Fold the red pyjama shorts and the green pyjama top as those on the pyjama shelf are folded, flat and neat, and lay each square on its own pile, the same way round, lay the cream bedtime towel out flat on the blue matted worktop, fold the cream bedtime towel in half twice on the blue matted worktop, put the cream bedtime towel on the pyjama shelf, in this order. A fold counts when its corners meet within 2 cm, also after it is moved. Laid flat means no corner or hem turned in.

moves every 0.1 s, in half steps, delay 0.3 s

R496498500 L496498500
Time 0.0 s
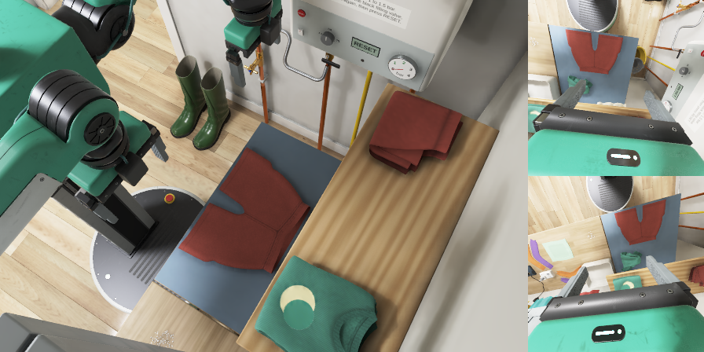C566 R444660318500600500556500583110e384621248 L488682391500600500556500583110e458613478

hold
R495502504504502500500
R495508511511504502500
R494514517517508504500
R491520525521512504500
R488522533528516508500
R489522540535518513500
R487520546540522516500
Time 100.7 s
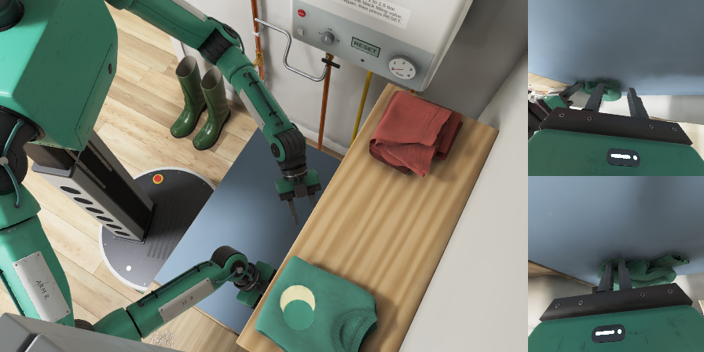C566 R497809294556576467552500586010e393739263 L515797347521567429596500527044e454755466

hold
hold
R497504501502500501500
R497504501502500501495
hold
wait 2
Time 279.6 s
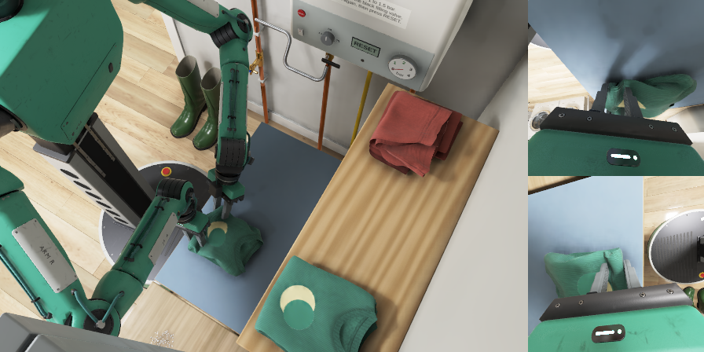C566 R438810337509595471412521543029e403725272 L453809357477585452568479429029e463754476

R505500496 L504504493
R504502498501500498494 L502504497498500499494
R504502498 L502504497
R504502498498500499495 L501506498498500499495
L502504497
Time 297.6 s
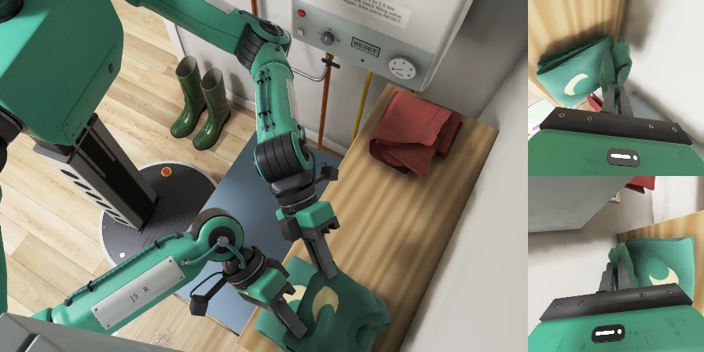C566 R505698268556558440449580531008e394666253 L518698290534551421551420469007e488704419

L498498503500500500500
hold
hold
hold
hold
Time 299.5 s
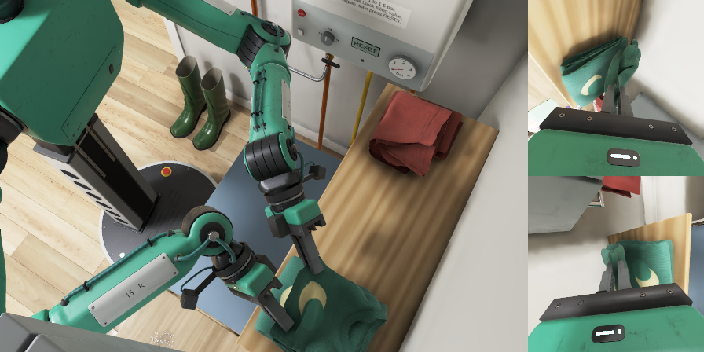C566 R499704271555559440448580531008e392669252 L513704294534552422551420469007e489708423

R483518513 L483520513
R483520513 L483520513
R484520511 L483520513
R484518511 L483518513
R485516512 L486516510
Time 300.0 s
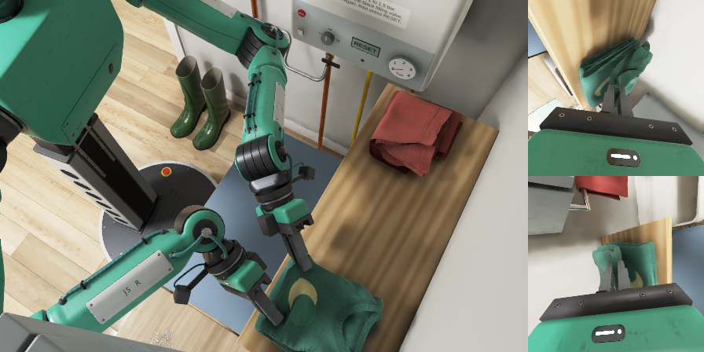C566 R494711274555559441448580531008e390671251 L508711296534552422551420469007e488714427

R490510508 L490510508
hold
R498498503
hold
hold
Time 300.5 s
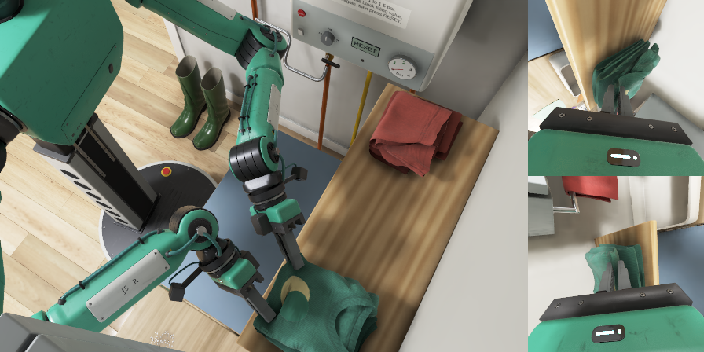C566 R492715275555559440448580531008e389673251 L505714298534552422551420469007e487718429

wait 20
R498500503 L498502503
R498504503 L498504503500500500504
hold
R501500503500500500507 L499500502500500500507
R501496503 L501500503
R502496501500500500507 L501500503500500500508
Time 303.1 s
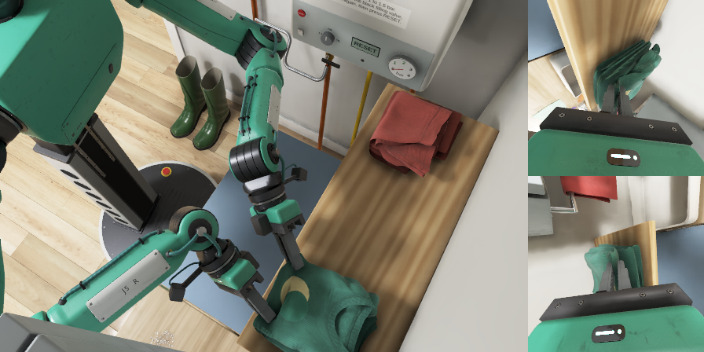C566 R492715275555559440448580531008e389673251 L505715298534552422551420469011e487718429

R502494501 L501498503
L499500502
R494492506 L495496504
R487492509500500500503 L489494510
R479490515 L479490515
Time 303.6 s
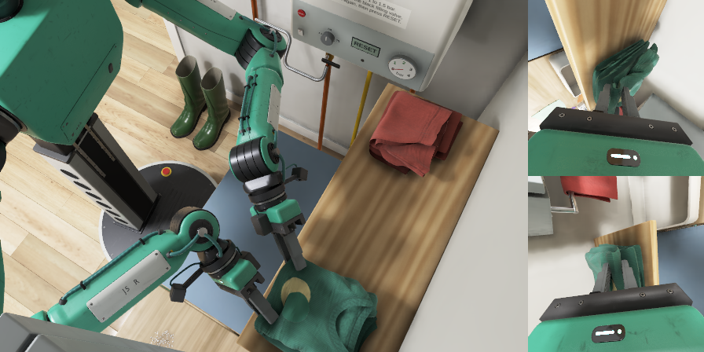C566 R492715275555559441448580531022e389673251 L505715298534552422551420469022e487718429

R473490521 L471490519500500500504
R469488523 L467488522
R467486522e490492496 L469486523
R466482523502500501500e493486500 L466482523501500503500
R463476524504500505500 L463476524501500506500
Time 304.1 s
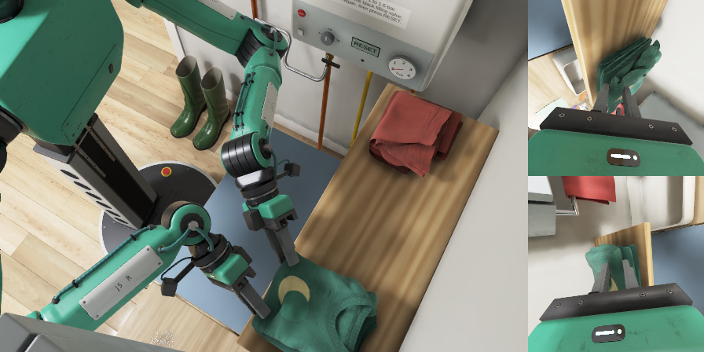C566 R488713278555559441448580531025e388673251 L501713300533552422551420468026e487718430

R461466527503500507500 L459468526503500507500
R461462527503502507500 L459460526504500505500
R471476519 L471474519502500504500
hold
R499498502500500500500
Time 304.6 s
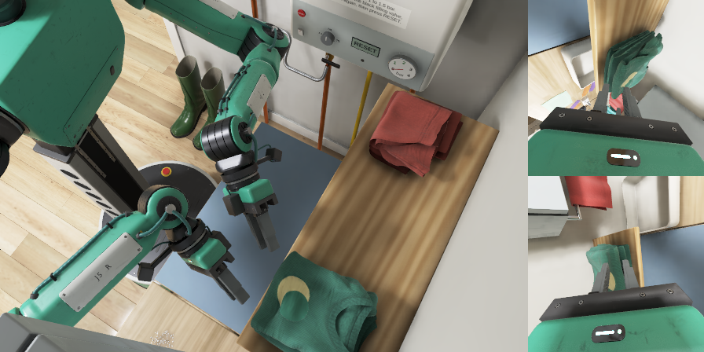C566 R478707284553562442446578532025e384669250 L492707306532555422554422467026e488719431

hold
hold
hold
R500488507498486503504 L494498513501498498500
R504480509495474508507 L492500523504496498500
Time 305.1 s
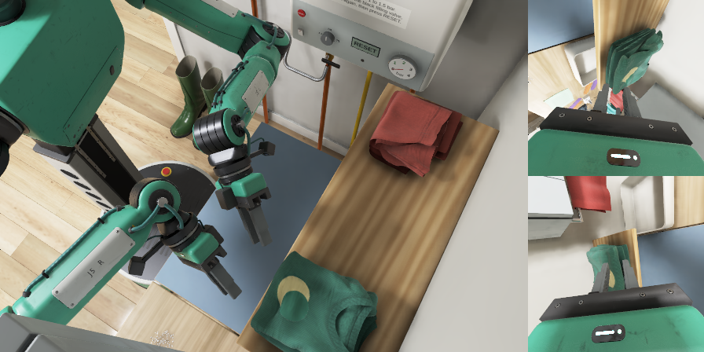C566 R476706285552563442445577533025e384668250 L490706307531556423555423467026e489717431

R505478508495470511500 L490504527504494498500
R506480506495470511500 L491508525504494498503
R510482504495468511500 L493512526504494498500
R511482505495468511505 L496512526504494498500
R512480503494470510500 L496514526504494498500
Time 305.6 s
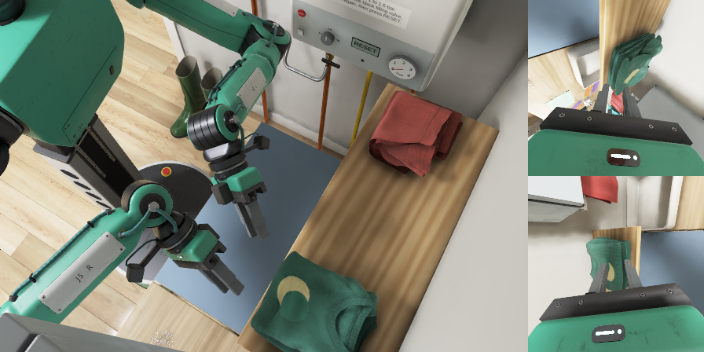C566 R477702286558565450436574521032e380667249 L488706311534557425555423467026e489718432

R514480504494470510503 L493516526504494498500
R514484504495470511500 L493518526505494496500
R514484504495470511506 L496520526505494496503
R515486502490472512500 L496522526504494498500
R517486504483476513506e514484504 L494524527504494498500
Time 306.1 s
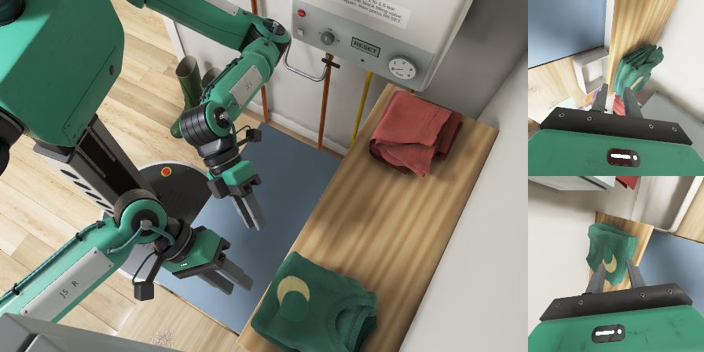C566 R481698286563569464426567497040e374665248 L487711317539559429555423467029e489720435

R521486504480476513500e522480507 L496528528505492496500
R523484501480478513506e523482508 L496530528507492497500
R525486497480478513500e525482509 L496536528507492497500
R529488495480478513506e530488509 L494542527505494496503
R531488496480478513500e531486510 L497544527505494496500
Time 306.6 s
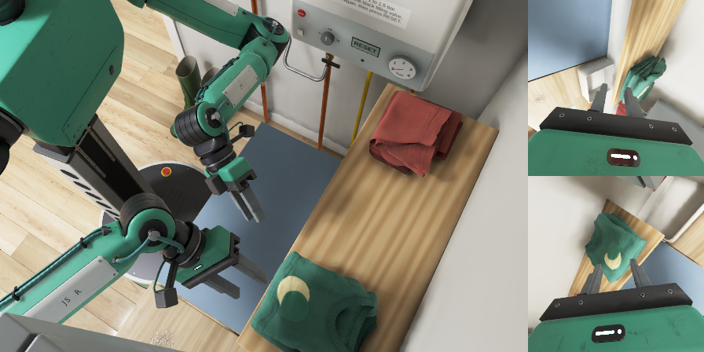C566 R486694286562572470422554468058e377661249 L486719324546561435555423467032e488723439

R531490496480478513506 L497546527504492498500
R534490495481478511500 L500548526504492498500
R535494494480476513505 L501552524505492496500
R536498492480476513500 L502558523507492497500
R538500489477474514504 L505560522508492495504
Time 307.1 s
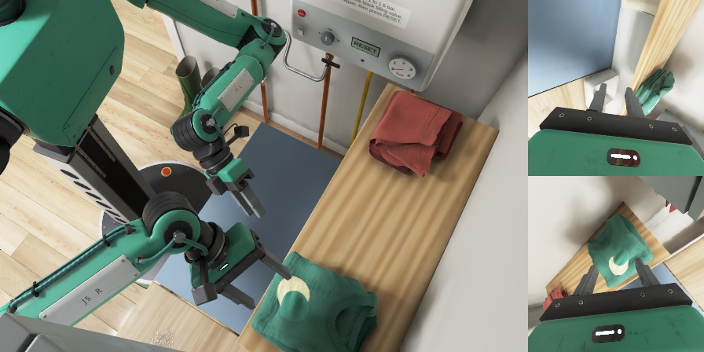C566 R494692284560574469425538446070e382658251 L485730330551562441555423467035e487728443

R542502486475474513500 L505568522508490495500
R546504484474474512505 L505576522508490495504
R548508483474474512500 L507582523507490497500
R547508485476476511500 L508578521505492496500
R530504491486484508500 L503550514
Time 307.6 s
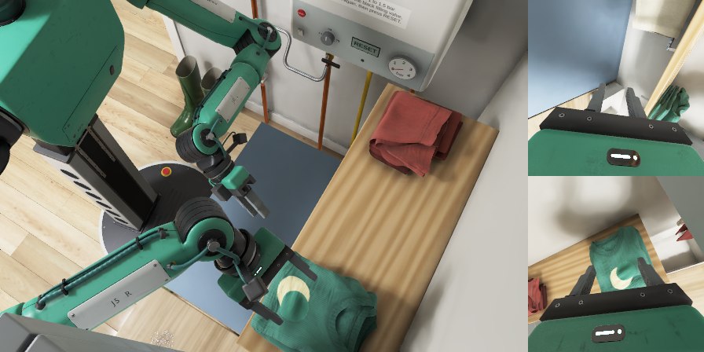C566 R505693280557575468437515424084e390655254 L487747335558564449555423467040e483734448

L498516506501498498500
R496498502498500499500
hold
hold
hold
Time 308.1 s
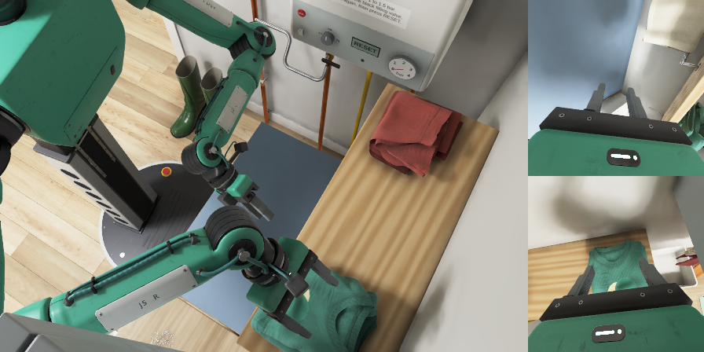C566 R514694277557575466449500414084e397655257 L488761338562564455555423467040e479740451

hold
R500498504 L501498503
R500498504 L501498503
hold
L499498502
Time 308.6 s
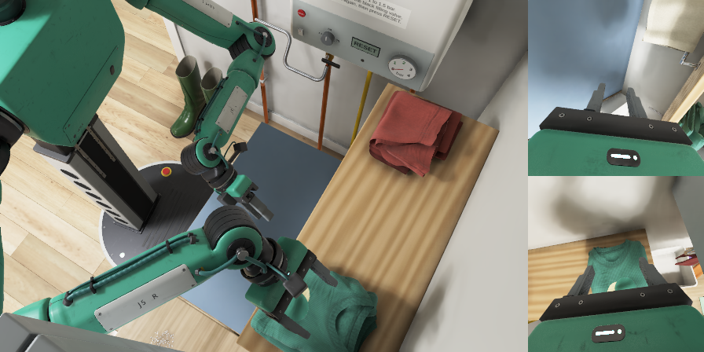C566 R514694277557574465448500414084e397655257 L488760338562564455555423467040e479740451

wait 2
R498518511500500500504
R496538517498500499508e509512501
R495546516e507514500
R497540512499500497500e507516500
R497538508499500497500e507518500
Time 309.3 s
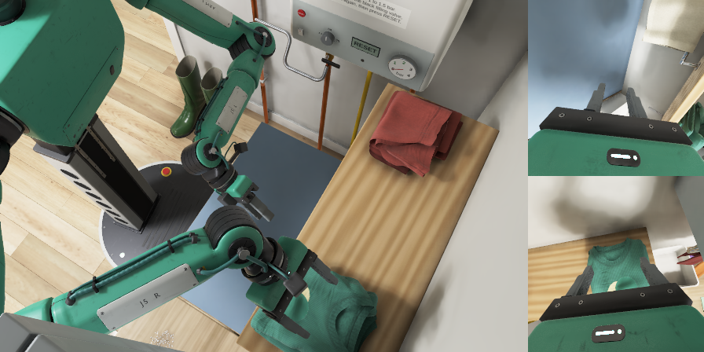C566 R514697278557574465448500415092e398656257 L488760338562564455555423467040e479740451

R498534503
R497532501
R498532499
R498528499
R499522497
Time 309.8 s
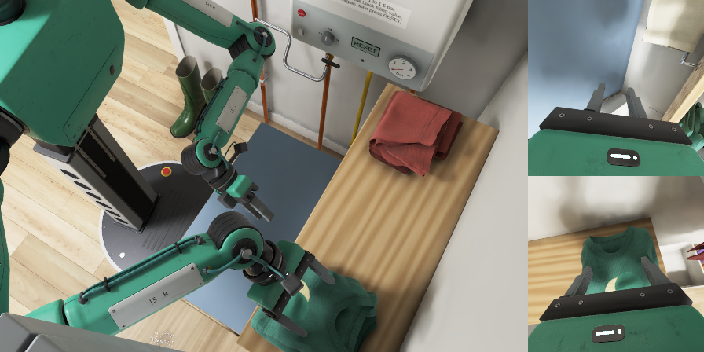C566 R513708279559573465448500415092e398660257 L489760338562564455555423467040e479740451

R499516497
R501508498
R503490499
R506474499
R510460499
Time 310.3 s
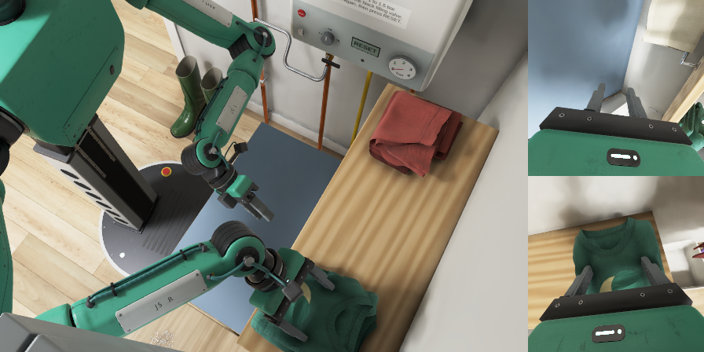C566 R514715278559573465448501414092e398663256 L488760338562564455555423467040e479740451

R513456499
R523464493
R531478489
R524498489
R512516493
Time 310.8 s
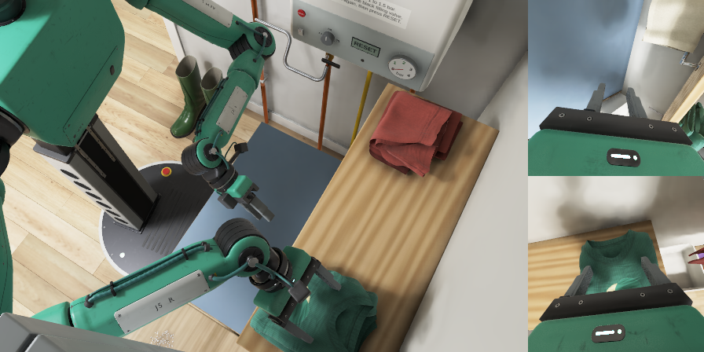C566 R516707277558573465448500414092e399661257 L489761338562564455555423467040e479740451

R500530496e508510503
R496538495
R498532496
R499522497
R503496499
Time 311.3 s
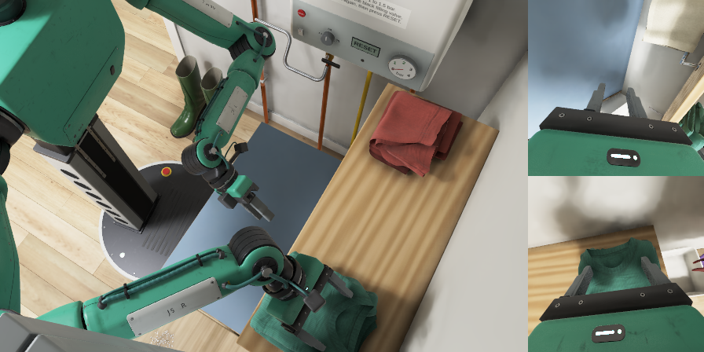C566 R521711273558573465448500415092e402661259 L489761338562564455555423467040e479740451

R503474502
R506458502
R512456500
R521468497
R529484492
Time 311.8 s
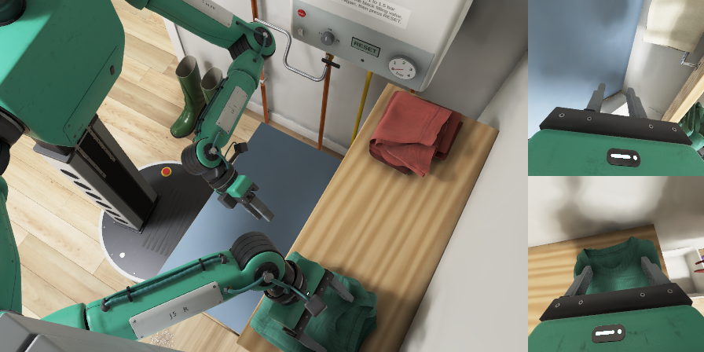C566 R522712272559573465448500414092e403663258 L489760338562564455555423467040e479740451

R521502492
R512516493
R502530494
R498534496
R495530497e506512502
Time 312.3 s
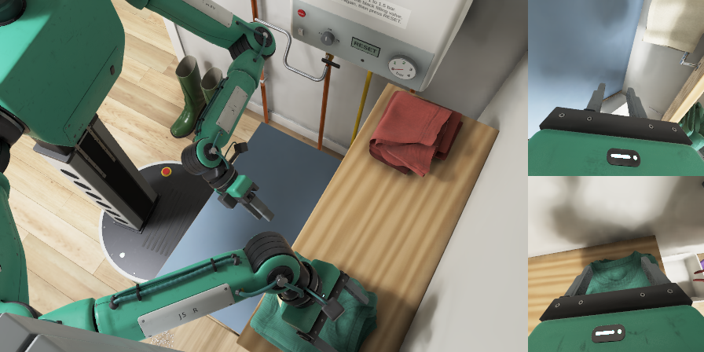C566 R528708270558573465448500415092e407662261 L489761338562564455555423467040e479740451

R497520498
R496494502
R493472507
R489448510
R485438512
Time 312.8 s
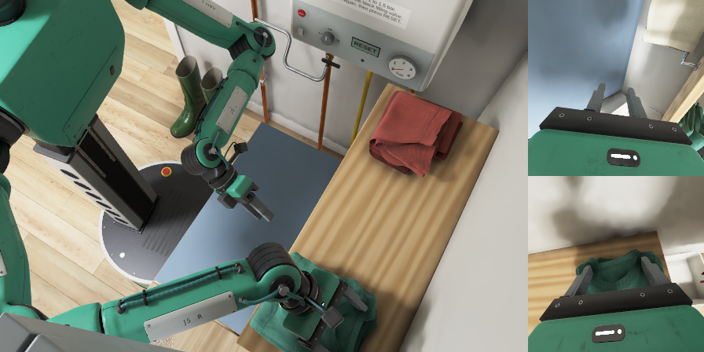C566 R528715268559573465448501415092e407664261 L488760338562564455555423467040e479740451

R481436514
R477442518
R472444522e487472499
R469448523
R479466515
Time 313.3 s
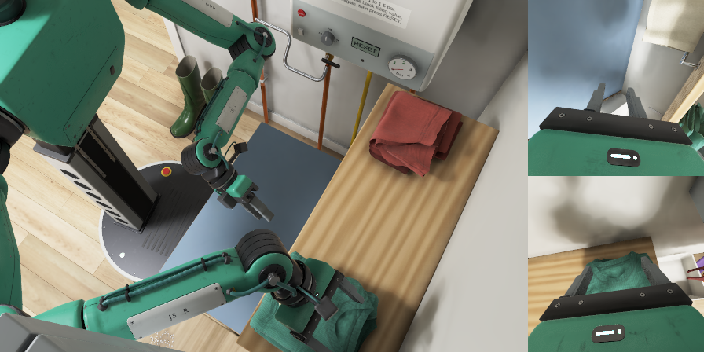C566 R524701271559573465448501414092e404660260 L488760338562564455555423467040e479740451

R490486508
hold
hold
R508510521500500500479
R514520542500500500460
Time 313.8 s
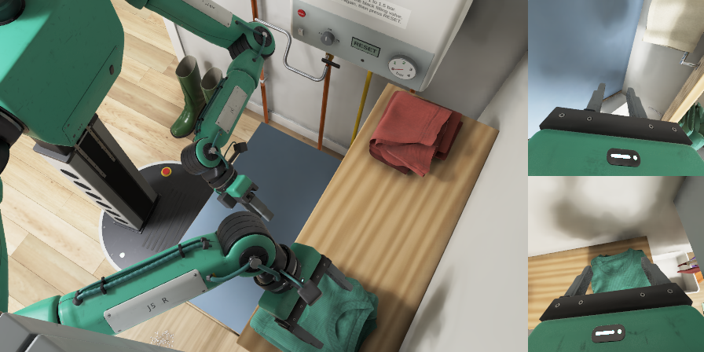C566 R519693274559573465448500414092e400654259 L488760338562564455555423467040e479740451

R517524548500500500473
R517524544500500500473
R514524537
R511524531500500500479
R508524524
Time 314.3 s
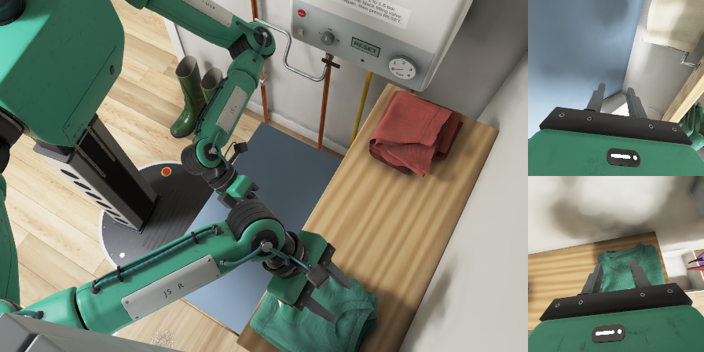C566 R523698282558573465448500414030e406656262 L489760338562564455555423467040e479740451

R504524519
R503524514e513504509
R501526510e510506506
R500526507
R501530506
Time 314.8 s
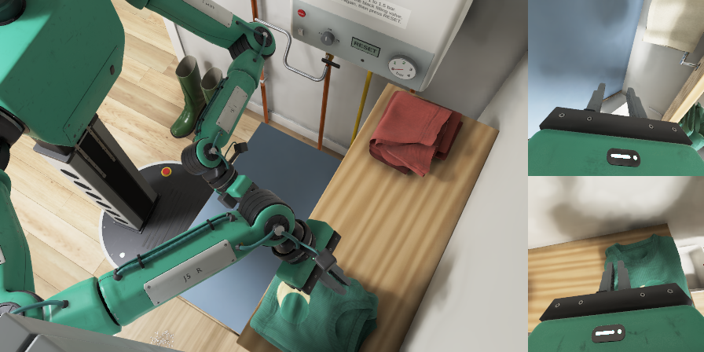C566 R525705287558573465448500415007e410658264 L489760338562564455555423467040e479740451

R502526504
R500524504
R500518504
R501510503
R504504500
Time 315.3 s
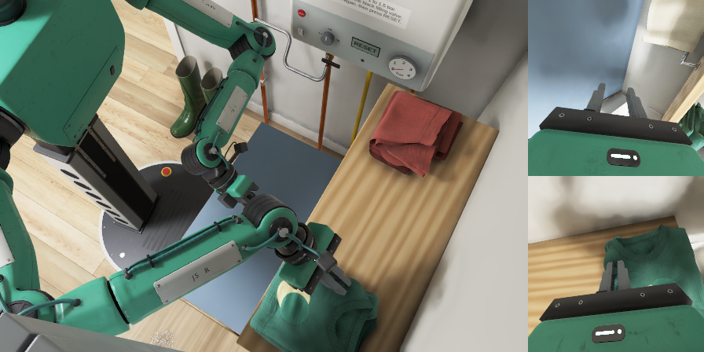C566 R526712288558573465448501415007e412661265 L489760338562564455555423467040e479740451

R507500500
R511498498
R516498494
R517498492
R515498491
